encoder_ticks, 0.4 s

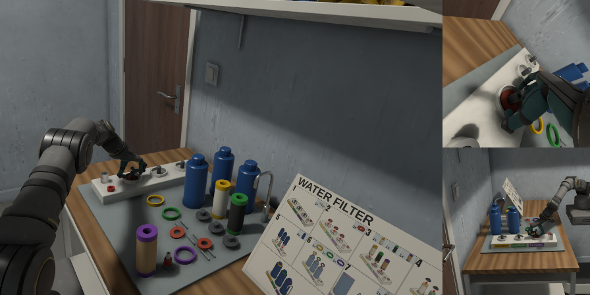R joints -57 62 4 48 -43 56 78, 452 484 60, 0 0 -100, 100 1 0, 32, tips 13 9 92, 13 70 92, 5 37 62. Torso joints 508. Base. Camera 70 -414 608, 60 69 -39, 78 -61 12
1404,2753,2098,2596,1562,2684,2934,32,13,9,92,13,70,92,5,37,62,508,0,0,2048

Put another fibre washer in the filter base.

1405,2742,2099,2603,1563,2687,2930,32,13,9,91,13,70,92,5,37,62,508,0,0,2048
